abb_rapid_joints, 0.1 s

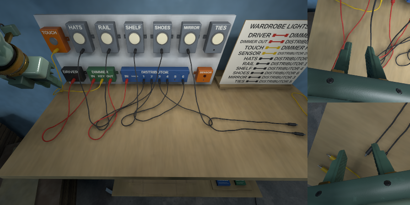R joints 74 80 -61 77 140 -126 -88, 414 -554 104, -11 18 -98, 76 64 4, 46. L joints 137 67 -122 122 102 -81 79, 506 319 203, 52 1 -85, 0 -100 -1, 27. Torso joints 311. Base. Head 0 45. Camera 158 0 469, 71 0 -71, 0 -100 0
T_ROB_R: MoveAbsJ [74.0,79.6,-60.9,77.0,139.5,-126.1,-88.3], vmax, fine, tool0;
T_ROB_R: g_MoveTo 46.5;
T_ROB_L: MoveAbsJ [137.4,67.4,-121.7,122.0,102.0,-80.8,78.9], vmax, fine, tool0;
T_ROB_L: g_MoveTo 26.5;
Set_torso [310.7];
Set_base [0.0,0.0,0.0];
Set_head [0.1,45.0];

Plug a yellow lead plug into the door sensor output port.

T_ROB_R: MoveAbsJ [73.4,72.6,-62.1,57.4,138.5,-135.4,-112.2], vmax, fine, tool0;
T_ROB_L: MoveAbsJ [137.2,67.3,-121.7,121.8,101.8,-80.6,78.9], vmax, fine, tool0;
Set_base [0.1,0.0,0.0];
